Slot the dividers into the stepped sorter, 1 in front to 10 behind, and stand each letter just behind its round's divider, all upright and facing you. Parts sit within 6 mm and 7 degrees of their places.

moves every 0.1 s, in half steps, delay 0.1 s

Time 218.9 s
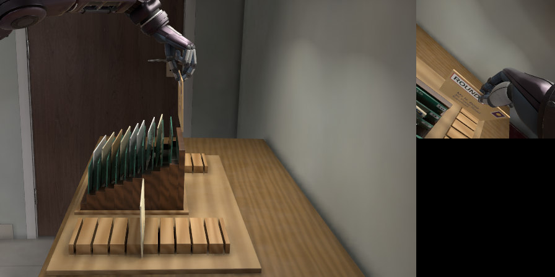C515 R482537541505600499599495511000t512535605i520546605m505546606r492535548l482535543e412499486

R469480608
R467498608
R471516601
R476536581
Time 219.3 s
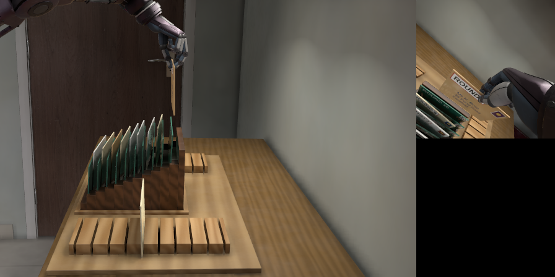C515 R476534563505600498599495511000t512535605i520546605m505546606r492535548l482535543e413494502

R481548557
R489544529
R494530510
R496516502
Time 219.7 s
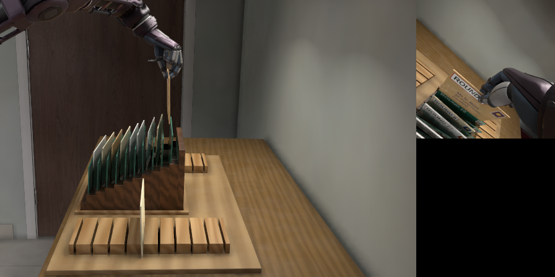C515 R473543573505600498599495511000t512535605i520546605m505546606r492535548l482535543e414496511

hold
hold
hold
R498502502498502502500
R500508502498502504500
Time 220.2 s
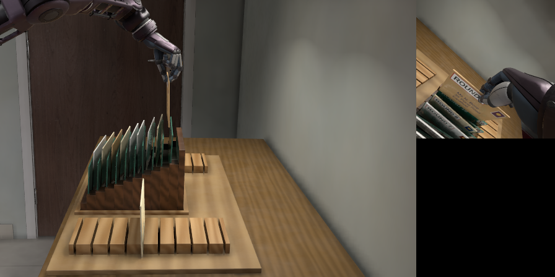C515 R473544573505600499599495511000t512535605i520546605m505546606r492535548l482535543e415497511

R500514502498502504500
R500518502500502502500
R498534502500504502500
R496550500500504502500
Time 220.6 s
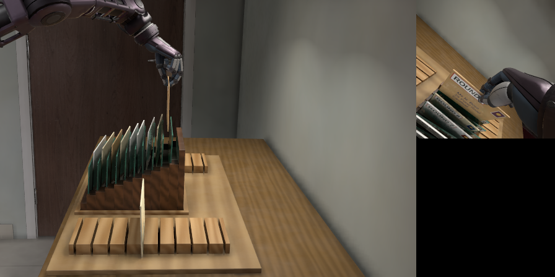C515 R474548573502600498600498509000t512535605i520546605m505546606r492535548l482535543e416499512

R498564500500504502500
R498572500500506504500
R498572502498506504500
R498560502498504502500e509522514
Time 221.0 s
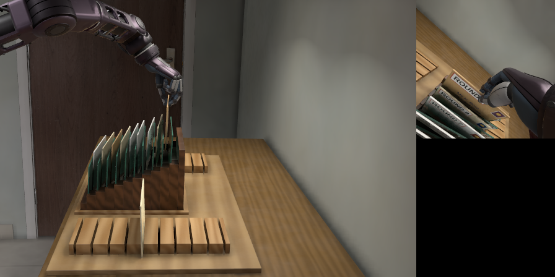C515 R473561573499600498600501505000t512535605i520546605m505546606r492535548l482535543e418504513

R498542502
R498524502500502500500
R498510500
hold
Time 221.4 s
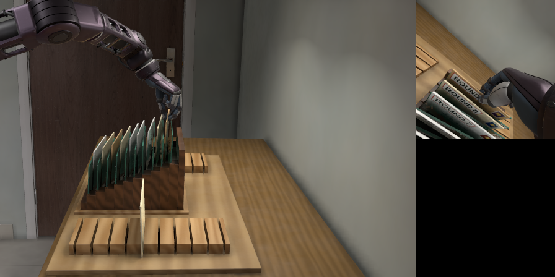C515 R474569573499600497600501503000t512535605i520546605m505546606r492535548l482535543e420508515

R498500502
hold
Rt500513495i499494498m499493496r500501499
R498500500500502502500
R500500500
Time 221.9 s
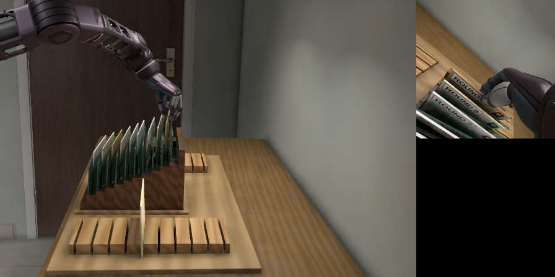C515 R474570573499600497600501503000t512535605i520546605m505546605r492536547l482535543e420508515

R500502502500502502500
R498504502
R498504502t500507498i499497499m500496498
Rt501500500i500501500m500499500
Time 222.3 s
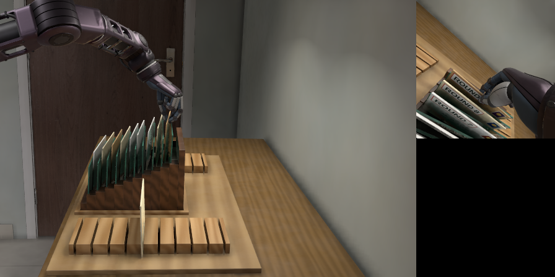C515 R474571573497600497600503502000t512535605i520546606m505546605r492536547l482535543e420509515

Rt500498500i500502500m500502500
Rt500496500i500504500m500504500
Rt500496500i500505500m500505500
Ri500503500m500503500
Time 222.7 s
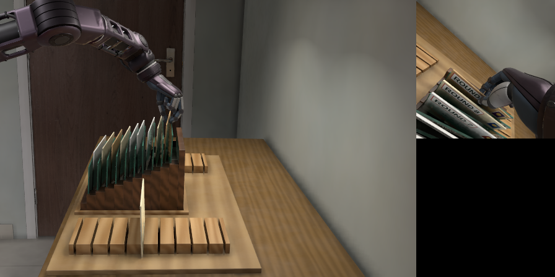C515 R474571573497600497600503502003t512532605i520548606m505548605r492536547l482535543e420509515

Rt500497500i500501500m500501500r500499504l500499503
Ri500499500m500499500r500499503
Rt500499499r500498506l500498505
Rr500500503l500500503
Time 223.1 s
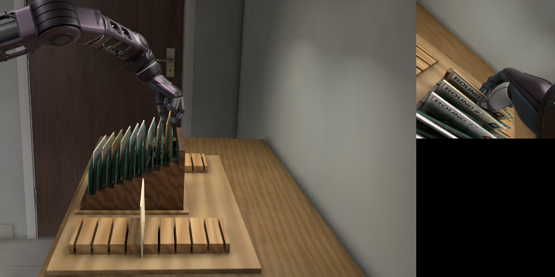C515 R474571573497600497600503502009t512528605i520550606m505550605r492535550l482534545e420509515

Rr500501503
Rr500500502l501500501
Rr500499503l501499502
hold
R498496502
R498488502
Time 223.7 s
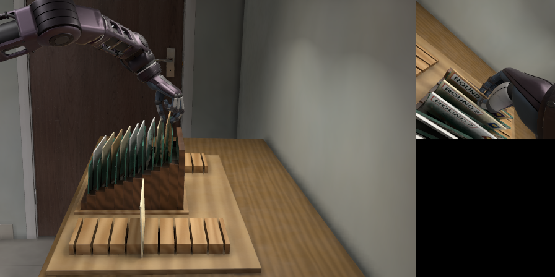C515 R474571573497600497600503502009t512528604i520550606m505550605r492534555l482533549e420509515

R498476500
R498466500
R495454488502496500500
R495444468504492496500
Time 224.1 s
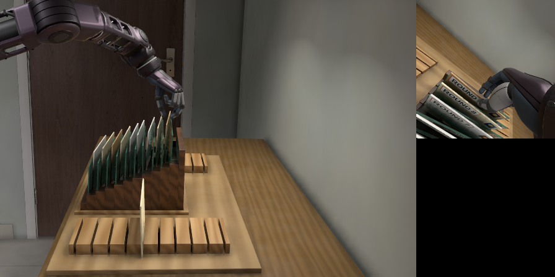C515 R474567573497600497600503502009t512528604i520550606m505550605r492534556l482533550e419507515

R491450438504490496500t500499500i500502500m500502500
R488466412504490496500
R486490401502494498500
R485510397
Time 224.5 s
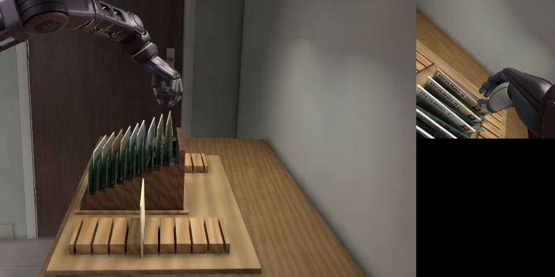C515 R473557562500600500600500508011t512528604i520551605m505551605r492534556l482533550e417502501

R487522398e476506411
R488530400e472512413
R486534403e470520417
R486538403e468526419
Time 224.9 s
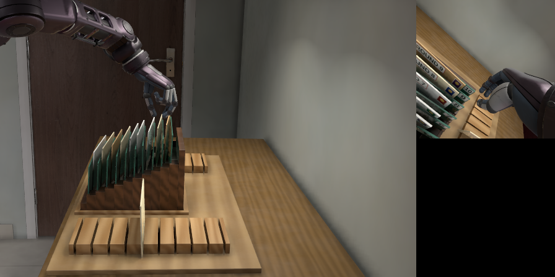C515 R471561540500600500600500509012t512527604i520552606m505552605r492534556l482533550e412503481

R486542407
R486548411e469546425
R486556413e467558427
R486562417
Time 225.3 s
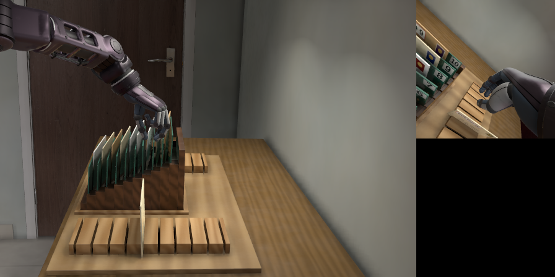C515 R468570520500600500600500509012t512527604i520552606m505552605r492534556l482533550e405510465

R489564432
R492566454e482548467
R495556476e493544480
R498538490e498530490
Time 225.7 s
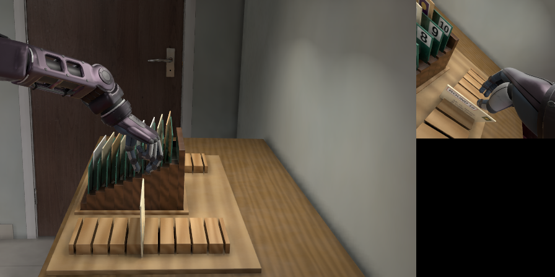C515 R466584505500600500600500509012t512527604i520552606m505552605r492534556l482533550e400521454

R498520500
R498508502
hold
hold
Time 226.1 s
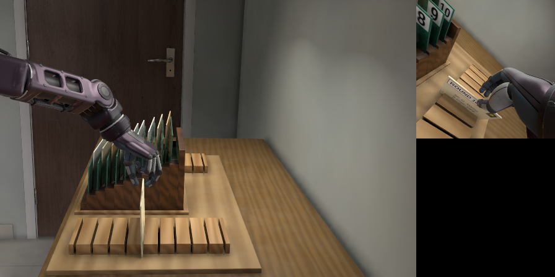C515 R466589504500600500600500509012t512527604i520552606m505552605r492534556l482533550e400525453

R498508502
R498516502
R498524502
R498528502t501505500i500494500m500495500
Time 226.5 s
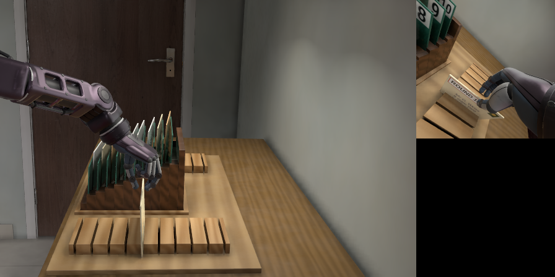C515 R466591504500600500600500509012t512527604i520552606m505552605r492534556l482533550e400525453

R498522502
R498514502i500494500m500494500
Rt500504500i500494499m500494499
Rt500504500
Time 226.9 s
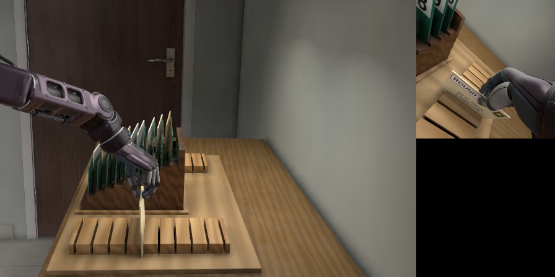C515 R466596504500600500600500509002t513532604i520546606m505546606r492534556l482533550e401528454

Rt500502499i499498499m500499499
Rt501508497i499497499m500498499r500500498l500500499
Rt501512495i498495498m500496497l500500498
R500498502t501512495m500495497r500500497
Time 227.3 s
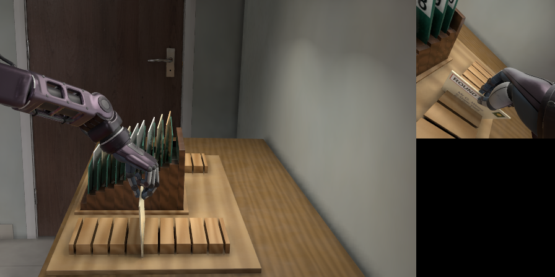C515 R466596504500600500600500509000t513533604i520545606m505545605r492534555l482533549e401528454

R498488502t501512496i498493497m499494497l501500498
R498474502r500500498l501501498
R498450504r500500498
R498426506r500500498l500500498
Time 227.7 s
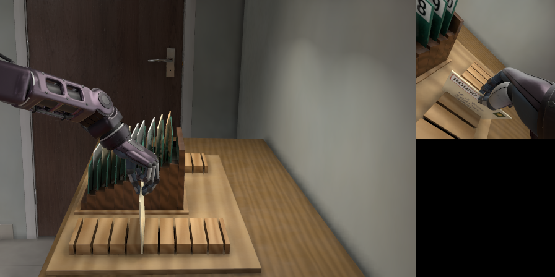C515 R466594504500600500600500509000t513533604i520544605m505544605r492534552l483533547e400527454

R501406514
R501394524r500500498l500500498e496450510
R504390536e503444520
R504392542r499500498e507444528
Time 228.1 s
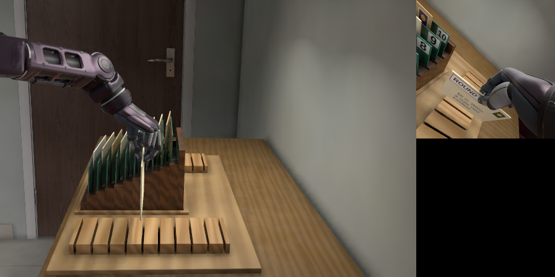C515 R466576506500600500600500509000t512533604i519544605m504545605r492534550l482533545e399519454

R506396550
R509398558
R509406568500498498500r500501499l500501499
R509414576
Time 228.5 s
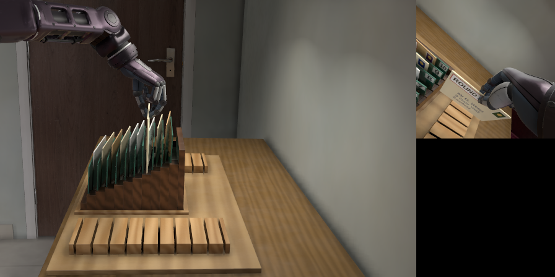C515 R468552518500600500600500509000t512533604i519544605m504545605r491534549l482534544e401508461

R512422584498498496500
R514432591
R514442599498500494500e524460587
R517454603i499494498r500501499l500501500e516458595
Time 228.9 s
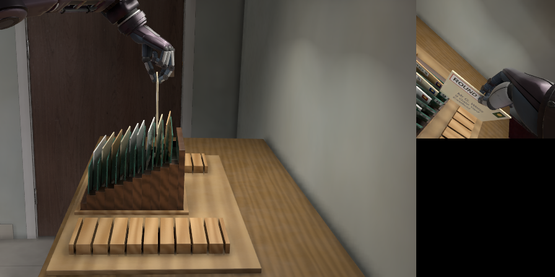C515 R471537535502600499599498510000t512533604i519544605m504545605r492535548l482534543e407499475

R517468607500500496500e515462603
R519480609500498496500e517480605
R521498611
R521516605
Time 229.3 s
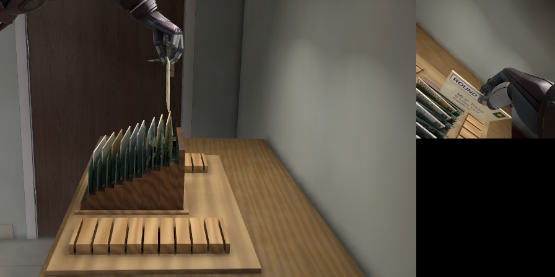C515 R475531554504600498599496511000t513533604i520544606m504545605r492536547l482535543e410492497

R516534585
R509548562
R503544532
R501530512
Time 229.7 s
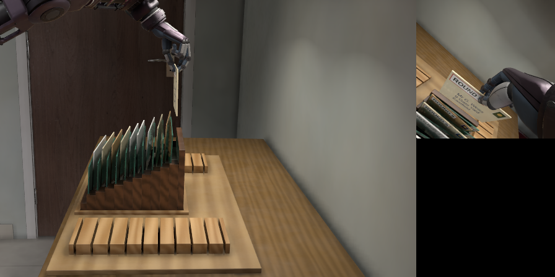C515 R479539573505600498599496511000t513533604i520544606m504545605r492536547l482535543e414497514

R498514502
hold
hold
hold
hold
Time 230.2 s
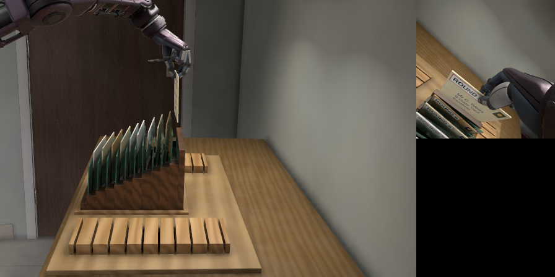C515 R479542574505600498599495511000t513533604i520544606m504545605r492536547l482535543e415499515

hold
R496500500
hold
hold
R498498500
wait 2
R498504500504502502500
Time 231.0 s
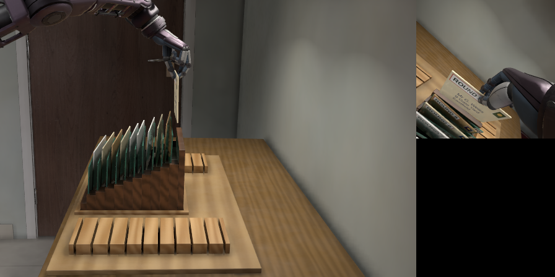C515 R479542573505600499599495511000t513533604i520544606m504545605r492536547l482535543e415499514

R498508500506504504500
R498514500506504504500t501512495i498493497m500495498
R498520502
R498534502500502502500
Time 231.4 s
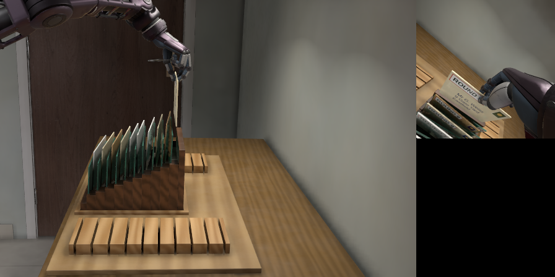C515 R479544573503600502600497509000t512534604i520544605m504545605r492536547l482535543e416500513

R498550502
R498566502500504504500
R500578504
R502572502498504504500
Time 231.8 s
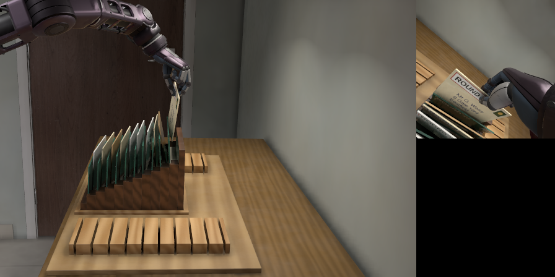C515 R479553573501600502600499507000t511534603i520544605m505546606r492536547l482535543e418504513

R498560502
R498542500500502502500t503511496m500493496
R498526500
R500510500
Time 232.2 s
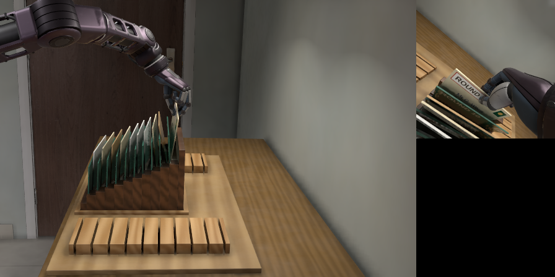C515 R479566573499600502600501505000t511534604i520544605m505545606r492536547l482535543e420509514

R498502502
hold
hold
hold
R498490502
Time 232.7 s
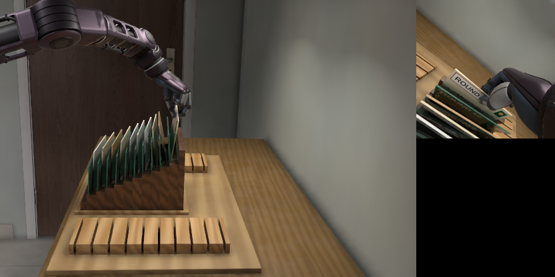C515 R479568573499600502600501505000t512534604i520544605m505545605r492536547l482535543e421510514

R498480502
R498460500
R498442500t504511496e488470503
R498428500
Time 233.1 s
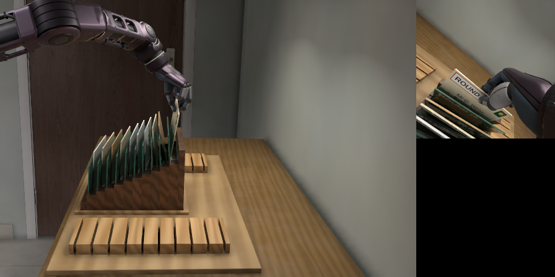C515 R479564573499600502600501505000t512534604i520544605m505545605r492536547l482535543e420509514

R498422502
R500424502
R500434502
R498450502
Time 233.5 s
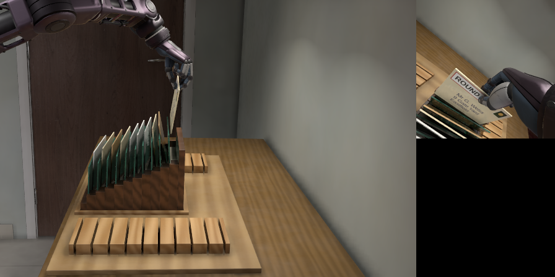C515 R480547573499600502600501505000t512534604i520544605m505545605r492536547l482535543e417502515

R498468502
R498486502
hold
hold
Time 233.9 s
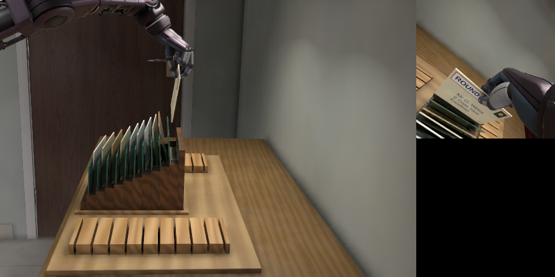C515 R480542573499600502600501505000t512534604i520544605m505545605r492536547l482535543e416500516

R490504502496500492500
R484510505493500482500
R482512505491500478500
R482514507491498480500
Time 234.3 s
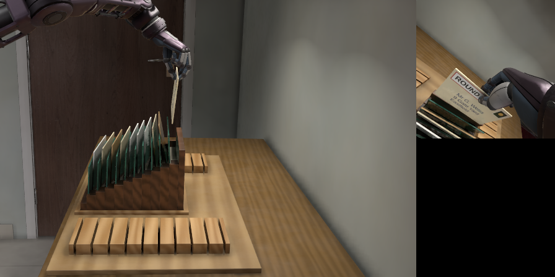C515 R478543573506600499600494505000t512534604i520544605m505545605r492536547l482535543e415499515

R488516505493500488500
R496520502
R502534502
R502552502500502502500
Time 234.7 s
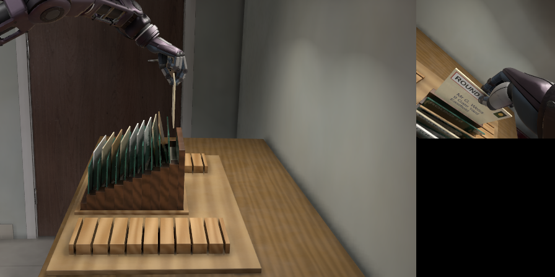C515 R477547574513599495599487506000t512534604i520544605m505545605r492536547l482535543e415497515

R502566502500504504500
R504572502500504504500
R504568502500502504500
R502562500500502502500e518540503
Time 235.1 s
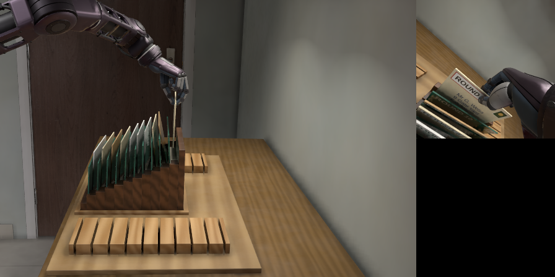C515 R478561574511599495599489503000t512534604i520544605m505545605r492536547l482535543e418503517

R500544500498502502500e514534501
R500526502e508524502
R498510502500502500500
R498502502
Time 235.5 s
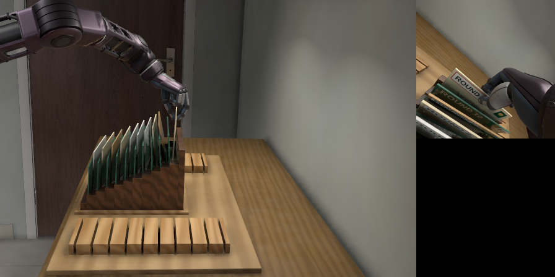C515 R479569574509599494600491502000t512534604i520544605m505545605r492536547l482535543e420510517

hold
hold
R500500500500500502500
R500502502
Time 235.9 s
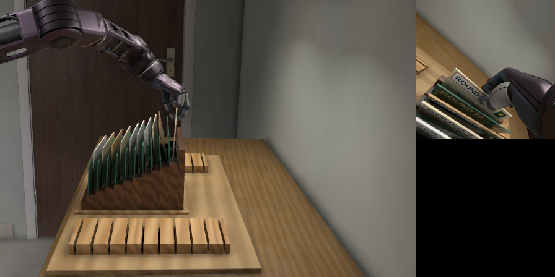C515 R479569574509599494600491502000t512534604i520544605m505545605r492536547l482535543e420510517

R500504502
R498504502t503508497i499495498m500495497
Rt501503499i500498499m500498499
R496502500t500499500i500501500m500501500
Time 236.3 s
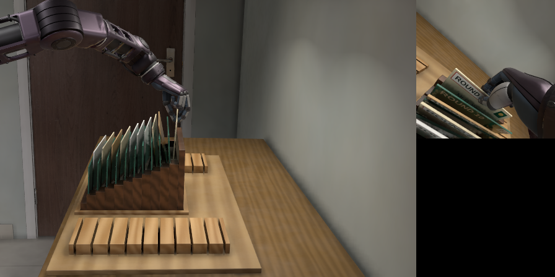C515 R480570574508600495600492502000t512534604i520544605m505545605r492536547l482535543e421511518

Rt500497500i500503500m500503500
Rt500497500i500503500m500503500
Ri500502500
R498498502i500503500m500502500r500500501l500500501
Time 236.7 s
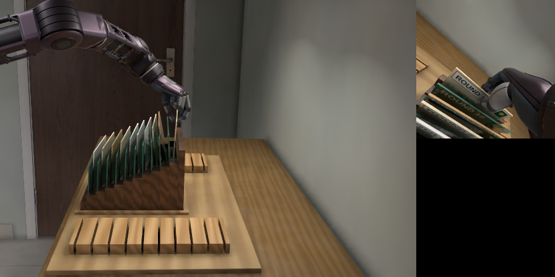C515 R479571574508599495600492502004t512531604i520547605m505548605r492536547l482535543e421511517

Rr500499504l500498504
Rt500499501r500499503l500499503
Rr500499505l501498504
R500498502r500499504l501499503
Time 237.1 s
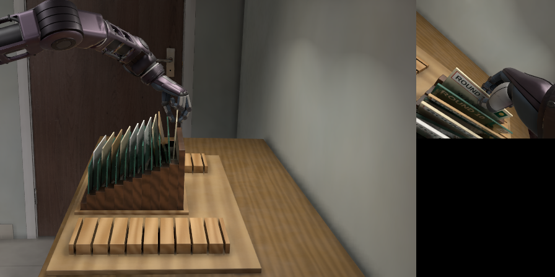C515 R479571574508600495600492502007t512530604i520550605m505549605r492535550l482534546e421511518

Rr500499504
R500498502r500500502
R500492500l500500501
R498482500r500500501l500500501
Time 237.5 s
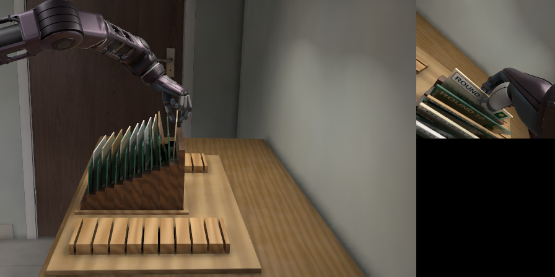C515 R480571574508600495600492502008t512529605i520550605m505550605r492534555l482533549e421511518

R498468500
R496458502
R494438500
R488420499t501495500i500505500m500505500
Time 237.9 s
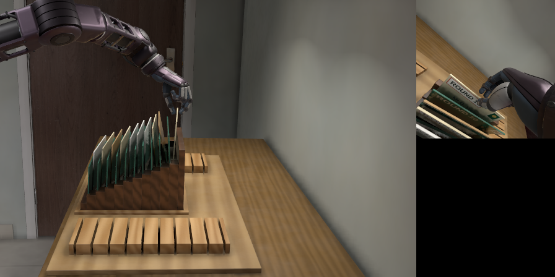C515 R480564574508599495600492502008t512529605i520550605m505550605r492534555l482533550e420509517

R472406495t501484500i500516500m500516500
R454406492
R433416487e463430474
R419432484e453424470
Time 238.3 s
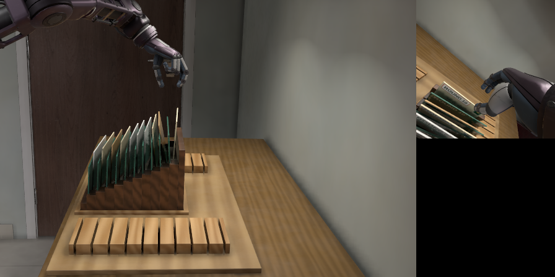C515 R473545572509599495600491502035t513516605i520564605m505564605r492534555l482533550e416499514

R407452480e450430464
R403472478500498504500e448438464
R417504480504492510500e464462460
R437528485509488516500
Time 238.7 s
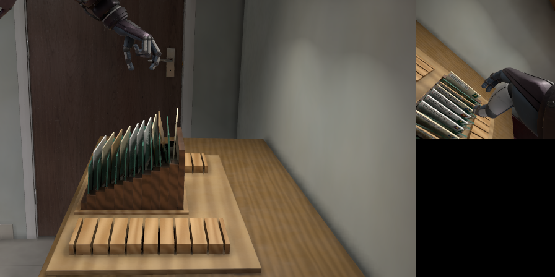C515 R455537568508600495600492503040t513513605i520566605m505565605r492534555l482533550e406485507

R464534492507488514500
R486528497502492510500
R494516502
R496506502500500502500
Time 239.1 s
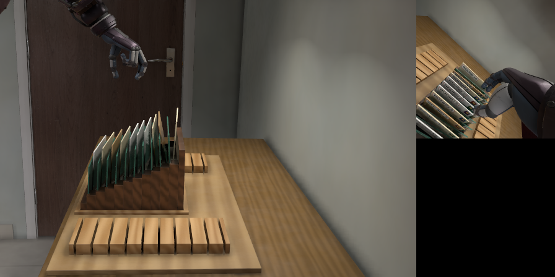C515 R448542566501600499600499510040t513513605i520566605m505566605r492534555l482533550e405484500

hold
hold
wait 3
R500500504
hold
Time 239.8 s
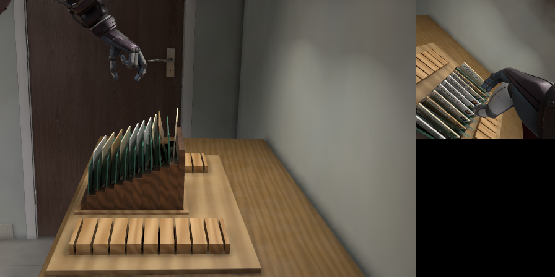C515 R448543566500600500600500510040t513513605i520566605m505566605r492534555l482533550e405485500

hold
hold
R500490504t500508500i500494500m500494500
R506482506t500514500i500488500m500488500
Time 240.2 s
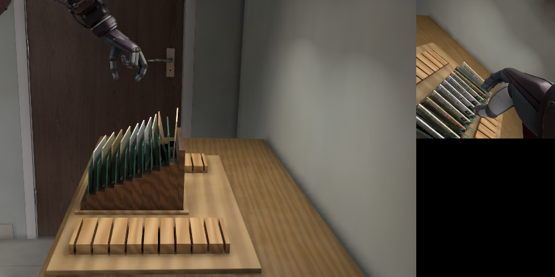C515 R448543566500600500600500510039t513513605i520566605m505565605r492534555l482533550e405485500

R522470507t500513500i500488500m500488500
R541468512t500506500i500493500m500494500
R565484517500504500500t500506498i500497499m500497499r500500499
R583508520500506498500t500503500i500496500m500496500r499500500
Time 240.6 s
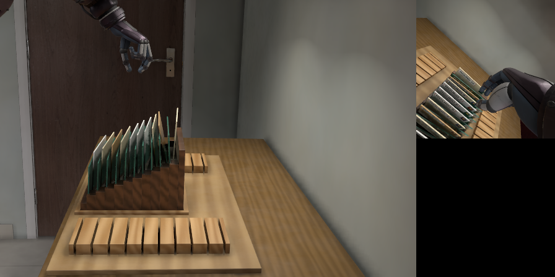C515 R455537568500600500600500509015t513526605i520554605m505554605r492534555l482533550e406485502

R589536520500508498500t500503499i500498499m500498499
R583556518t500506498i499496499m500496499r500500498l500500499
R569572517t500501500i500499500m500499500r501500500l500500501
R555580514t500504499i500498500m500497500r500500499l500500499e530552535
